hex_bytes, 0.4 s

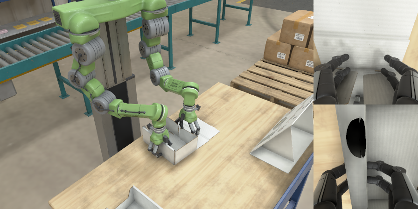R -31 1014 1028, 0 100 0, 76 0 65, 4, tips 19 -13 130, 18 7 130, -18 7 130, -18 -13 130. L 109 990 1146, -7 100 -6, 68 0 -74, 83, tips 18 52 147, 18 -48 147, -18 -47 146, -18 47 146. Base. Camera 1839, -3 57 82, 100 5 0

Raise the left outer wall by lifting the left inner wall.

800800800800800800FFF800800800800800800800800800800800800B0B80E72D7E78C53A58F88007757AC80089375580088276280077E762800800800
